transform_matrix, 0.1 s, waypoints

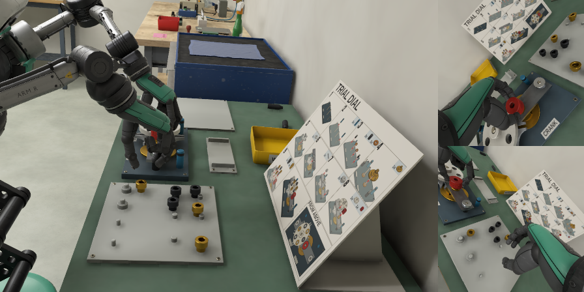R 534 -298 134, -1 1 -100, 90 43 0, 29, tips 15 25 125, 24 69 126, 6 69 126, -10 40 66, -21 39 60. L 548 3 82, 1 0 -100, -96 29 -1, 32, tips 15 -23 124, 23 -70 125, 6 -70 125, -10 -43 56, -22 -42 51. Base. Camera 576 -1062 505, 11 91 -40, 99 -8 9
right matrix: -0.433 0.901 -0.009 0.534 0.901 0.434 0.013 -0.298 0.016 -0.002 -1.000 0.134; gripper: 0.029; thumb: 0.015 0.025 0.125; index: 0.024 0.069 0.126; middle: 0.006 0.069 0.126; ring: -0.010 0.040 0.066; little: -0.021 0.039 0.060
left matrix: -0.293 -0.956 0.008 0.548 -0.956 0.293 0.003 0.003 -0.005 -0.007 -1.000 0.082; gripper: 0.032; thumb: 0.015 -0.023 0.124; index: 0.023 -0.070 0.125; middle: 0.006 -0.070 0.125; ring: -0.010 -0.043 0.056; little: -0.022 -0.042 0.051
base: 0.000 0.000 0.000

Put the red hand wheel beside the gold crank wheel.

right matrix: -0.431 0.902 -0.008 0.535 0.902 0.431 0.013 -0.297 0.015 -0.002 -1.000 0.134; thumb: 0.015 0.024 0.125; middle: 0.006 0.069 0.125
left matrix: -0.320 -0.947 0.008 0.548 -0.947 0.320 0.003 0.004 -0.005 -0.006 -1.000 0.080; gripper: 0.017; thumb: 0.017 -0.047 0.117; index: 0.022 -0.057 0.121; middle: 0.006 -0.058 0.121; ring: -0.010 -0.041 0.056
base: 0.000 0.000 -0.001
